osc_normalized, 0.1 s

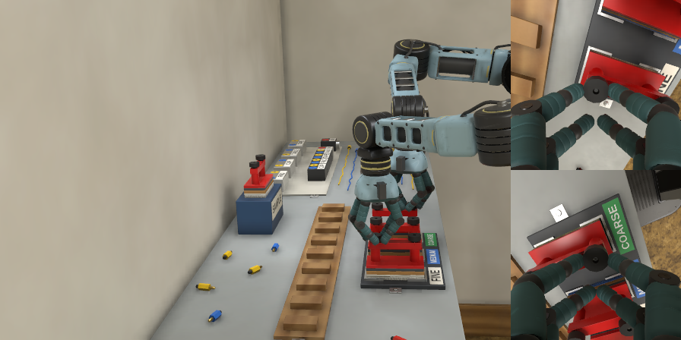R 360 37 102, 0 0 -100, -92 40 0, 21, tips 18 -19 131, 19 19 131, -19 8 127, -19 -8 127. L 427 257 102, 0 0 -100, -96 -29 0, 21, tips 19 19 131, 19 -19 131, -19 -9 128, -19 9 128. Base. Camera 388 1659 596, 19 -95 -24, -98 -18 -6

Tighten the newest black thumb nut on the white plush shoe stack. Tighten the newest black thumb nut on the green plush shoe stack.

[0.014, -0.017, -0.003, -0.002, 0.004, -0.326, 0.89, 0.000, 0.000, 0.000, 0.000, 0.000, 0.000, 0.000, 0.000, 0.000, 0.000, 0.000, 0.000, 0.023, -0.006, 0.001, 0.002, 0.002, -0.334, 0.89, 0.000, 0.000, 0.000, 0.000, 0.000, 0.000, 0.000, 0.000, 0.000, 0.000, 0.000, 0.000, 0.000, 0.000, 0.000]
